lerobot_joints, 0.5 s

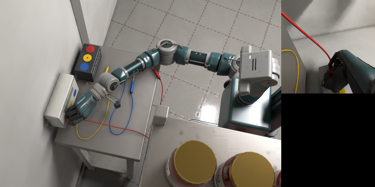R joints 80 10 -72 66 -83 15 116, 724 209 88, 73 46 -51, -11 81 57, 11, tips 18 28 106, 17 66 108, 6 43 74, -10 40 66, -21 39 60. Torso joints 518. Base. Camera 392 529 1211, 6 -41 -91, -98 -22 3
{"j1.pos": 79.9, "j2.pos": 10.5, "j3.pos": -71.8, "j4.pos": 66.4, "j5.pos": -82.6, "j6.pos": 15.4, "j7.pos": 116.3, "grip.pos": 11, "thumb_x.pos": 17.8, "thumb_y.pos": 28.4, "thumb_z.pos": 106.0, "index_x.pos": 17.4, "index_y.pos": 65.6, "index_z.pos": 107.7, "middle_x.pos": 5.9, "middle_y.pos": 43.0, "middle_z.pos": 73.8, "ring_x.pos": -9.8, "ring_y.pos": 39.9, "ring_z.pos": 66.1, "little_x.pos": -21.4, "little_y.pos": 38.9, "little_z.pos": 60.1, "t1.pos": 518.5, "forward.pos": 0.0, "left.pos": 0.0, "turn_left.pos": 0.0}

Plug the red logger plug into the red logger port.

{"j1.pos": 85.2, "j2.pos": 12.8, "j3.pos": -78.7, "j4.pos": 72.6, "j5.pos": -112.4, "j6.pos": 14.9, "j7.pos": 157.9, "grip.pos": 11, "thumb_x.pos": 17.8, "thumb_y.pos": 28.5, "thumb_z.pos": 106.0, "index_x.pos": 17.4, "index_y.pos": 66.0, "index_z.pos": 107.7, "middle_x.pos": 5.8, "middle_y.pos": 43.3, "middle_z.pos": 74.4, "ring_x.pos": -9.9, "ring_y.pos": 40.5, "ring_z.pos": 65.3, "little_x.pos": -21.3, "little_y.pos": 38.9, "little_z.pos": 59.9, "t1.pos": 518.1, "forward.pos": 0.1, "left.pos": -0.1, "turn_left.pos": 0.0}
